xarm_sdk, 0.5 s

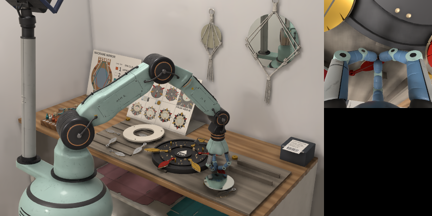R 489 -278 17, 0 -1 -100, 99 -17 0, 7, tips 0 -11 133, 10 6 133, -10 6 133. Base. Camera -856 -1093 950, 71 59 -38, 63 -77 -2
arm.set_servo_cartesian([489.1, -277.6, 17.1, 179.9, 0.6, 80.1])
arm.set_gripper_position(41)
arm.move_thumb(0.0, -11.3, 132.9)
arm.move_index(10.0, 5.7, 132.7)
arm.move_middle(-9.9, 5.7, 132.5)
base.move(0.0, 0.0, 0.0)

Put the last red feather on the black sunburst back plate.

arm.set_servo_cartesian([488.5, -277.6, 59.4, 180.0, 0.5, 80.1])
arm.set_gripper_position(275)
arm.move_thumb(0.0, -31.3, 133.9)
arm.move_index(26.1, 15.6, 132.7)
arm.move_middle(-26.9, 15.4, 132.6)
